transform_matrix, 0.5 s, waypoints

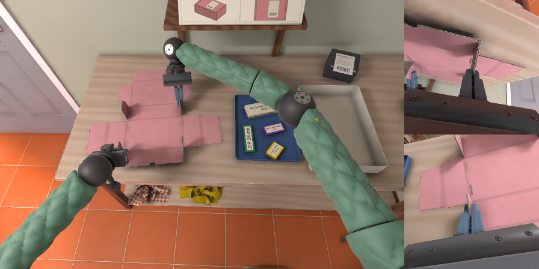R 888 57 48, -65 17 -74, 25 97 0, 2. L 742 328 71, 66 -17 -73, 25 97 0, 2. Base. Camera 245 154 856, 50 -14 -86, -33 -94 -3
right matrix: -0.718 0.251 -0.649 0.888 0.187 0.968 0.168 0.057 0.671 0.000 -0.742 0.048; gripper: 0.002
left matrix: -0.709 0.249 0.659 0.742 0.182 0.969 -0.169 0.328 -0.681 0.000 -0.732 0.071; gripper: 0.002
base: 0.000 0.000 0.000

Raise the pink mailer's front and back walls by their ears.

right matrix: -0.718 0.245 -0.651 0.887 0.180 0.970 0.166 0.058 0.672 0.002 -0.740 0.047; gripper: 0.004
left matrix: -0.957 0.248 0.151 0.784 0.245 0.969 -0.039 0.317 -0.156 0.000 -0.988 0.074; gripper: 0.004
